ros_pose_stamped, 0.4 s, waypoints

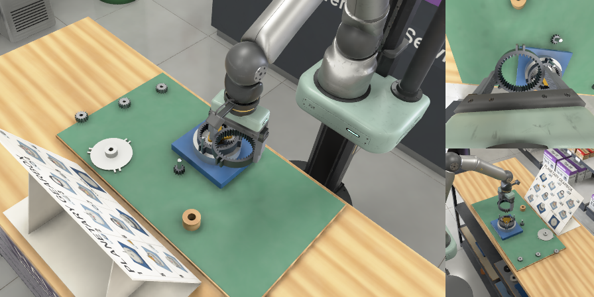R 511 -5 140, 0 1 -100, 19 -98 -1, 99. Camera 1027 360 866, -51 -40 -76, -68 73 8
pose: {position: {x: 0.5115, y: -0.0055, z: 0.1400}, orientation: {x: -0.995, y: -0.097, z: 0.001, w: 0.004}}
gripper: {position: 0.0993}

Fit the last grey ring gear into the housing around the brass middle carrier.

pose: {position: {x: 0.4800, y: -0.0749, z: 0.1420}, orientation: {x: -0.998, y: -0.056, z: 0.003, w: 0.002}}
gripper: {position: 0.0893}
